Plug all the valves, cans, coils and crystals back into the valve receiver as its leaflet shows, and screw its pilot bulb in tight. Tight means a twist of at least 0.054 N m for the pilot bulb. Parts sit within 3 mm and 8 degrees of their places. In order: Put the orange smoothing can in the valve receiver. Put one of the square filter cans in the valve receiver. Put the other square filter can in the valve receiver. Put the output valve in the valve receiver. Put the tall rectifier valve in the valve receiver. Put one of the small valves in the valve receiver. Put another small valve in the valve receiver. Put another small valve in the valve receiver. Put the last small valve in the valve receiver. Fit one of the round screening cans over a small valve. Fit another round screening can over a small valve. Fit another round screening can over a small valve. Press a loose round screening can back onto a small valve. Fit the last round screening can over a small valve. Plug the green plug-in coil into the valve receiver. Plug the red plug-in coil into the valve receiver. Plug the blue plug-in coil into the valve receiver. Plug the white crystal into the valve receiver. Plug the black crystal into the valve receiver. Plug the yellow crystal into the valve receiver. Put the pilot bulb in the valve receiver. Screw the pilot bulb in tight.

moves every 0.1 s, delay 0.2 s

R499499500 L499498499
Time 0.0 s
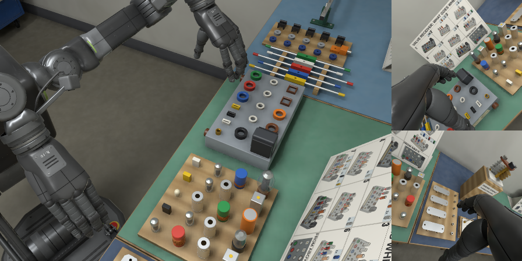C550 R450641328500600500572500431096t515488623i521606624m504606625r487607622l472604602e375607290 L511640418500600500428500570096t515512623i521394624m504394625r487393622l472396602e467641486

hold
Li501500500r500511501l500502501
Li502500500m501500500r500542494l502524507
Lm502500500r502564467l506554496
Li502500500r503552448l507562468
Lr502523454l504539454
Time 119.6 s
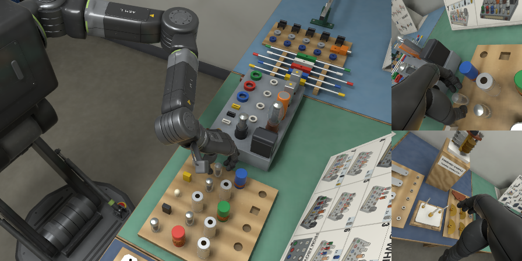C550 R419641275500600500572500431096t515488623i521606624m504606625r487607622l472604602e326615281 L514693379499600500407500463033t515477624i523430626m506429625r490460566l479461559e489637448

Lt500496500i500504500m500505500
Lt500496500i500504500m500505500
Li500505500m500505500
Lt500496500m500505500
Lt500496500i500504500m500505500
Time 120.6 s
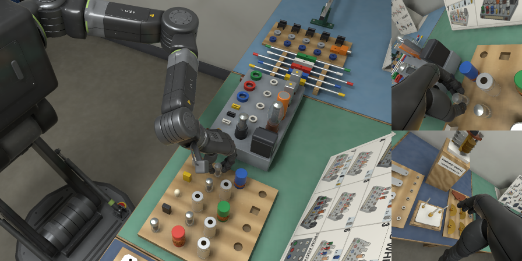C550 R419641275500600500572500431096t515488623i521606624m504606625r487607622l472604602e326615281 L514693379499600500407500463016t515472625i524443626m506438626r490460566l479461559e489637448

Lt502485496m499506497
L500498502t501484495i499507498m499508497r500500497
L500495502t501484495m500509496r500500497l500500498
L500491501l500500498
L500488501i498507497r500500497l500500498
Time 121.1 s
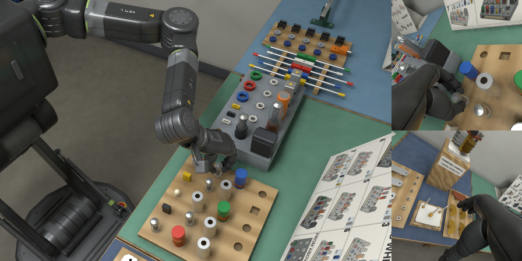C550 R419641275500600500572500431096t515488623i521606624m504606625r487607622l472604602e326615281 L514693379499600500407500463012t515468624i524443625m506439626r490460562l479461556e489637449

L500484501r500500497l501499498
L500480502
L500477501r500499497l500499498
L499475501e501486500
L499471501e501483499
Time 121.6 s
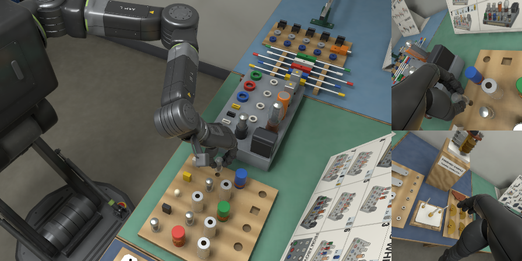C550 R419641275500600500572500431096t515488623i521606624m504606625r487607622l472604602e326615281 L515685379500600500407500463012t515468624i523443625m506439625r490460558l479460553e490634449

L499467501r500499499l500499499e501475499
L499464501e500467499
L500461500e498459499
Re500499500 L503459505r499499499e497459503
Re501501500 L508461514500499500500e497467511
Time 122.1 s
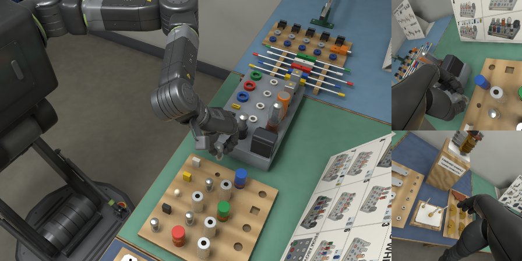C550 R419641275500600500572500431096t515488623i521606624m504606625r487607622l472604602e326615281 L514670379500600500407500463012t515468624i523443625m506439625r490459557l478459551e490620449

L515470526e498481522
L523480535500498500500e498490530
L526491541500497500500
L527498543500497500500
L526498542500497500500
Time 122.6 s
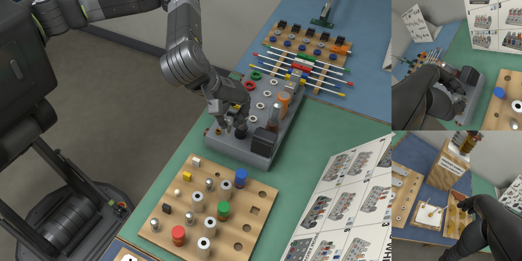C550 R419641276500600500572500431096t515488623i521606624m504606625r487607622l472604602e326615281 L522657391499600500408500460012t515468624i523443625m506439625r490458556l478458551e489611459

L525499541
L525499540500498499500
L523499539500497499500e494502527
L521502536e494502524
L518508532500498500500e495504519
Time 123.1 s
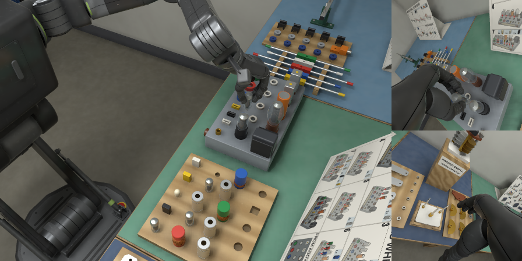C550 R419641276500600500572500431096t515488623i521606624m504606625r487607622l472604602e326615281 L535657410500600500410500457012t515468624i523443625m506439625r490458556l478458551e487613474

L513517522500499500500e497508514
L506524512
L501525504
L499525501
L499521500t500484495i499506498r500499500
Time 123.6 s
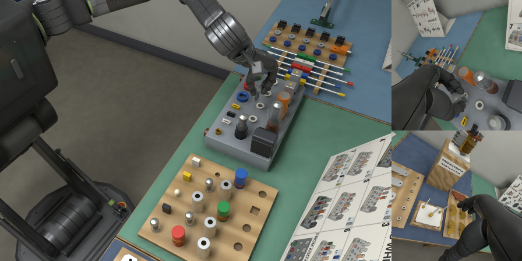C550 R419641276500600500572500431096t515488623i521606624m504606625r487607622l472604602e326615281 L541666420500600500411500455012t515468624i523443625m506439625r490458556l478458551e485617480

L499519500
L499516500
L499512500
L499507500
hold
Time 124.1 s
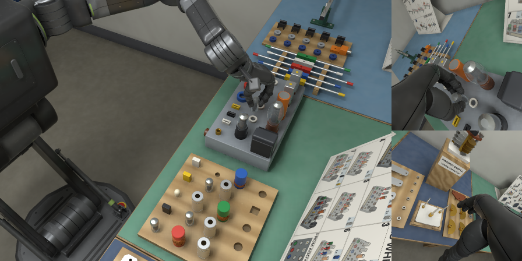C550 R419641276500600500572500431096t515488623i521606624m504606625r487607622l472604602e326615281 L540675419500600500411500455012t515468624i524443625m506439625r490457556l478458551e485621480

hold
L499499501
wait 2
L500501500501500500500
L500503499502500499500
L499505498502500499500
L499505498502500499500
